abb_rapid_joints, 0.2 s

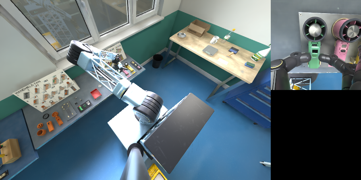R joints -17 72 -46 97 70 44 26, 712 -197 72, 0 -4 -100, -2 -100 4, 17, tips 0 -24 158, 30 116 164, 0 17 160, -30 117 164. Torso joints 632. Camera -11 160 1025, 36 -32 -88, -67 -75 0
MoveAbsJ [-16.5,72.0,-46.1,96.9,70.5,44.2,26.2], vmax, fine, tool0;
g_MoveTo 17.3;
Set_thumb [0.0,-23.9,158.2];
Set_index [30.3,116.1,163.8];
Set_middle [0.0,16.7,160.1];
Set_ring [-30.3,116.7,163.9];
Set_torso [632.1];

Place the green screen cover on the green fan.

MoveAbsJ [-16.5,72.2,-46.0,96.5,70.5,44.2,26.5], vmax, fine, tool0;
g_MoveTo 13.9;
Set_thumb [0.0,-22.8,157.3];
Set_index [30.3,116.4,163.6];
Set_middle [0.0,15.3,159.2];
Set_ring [-30.3,119.4,161.1];
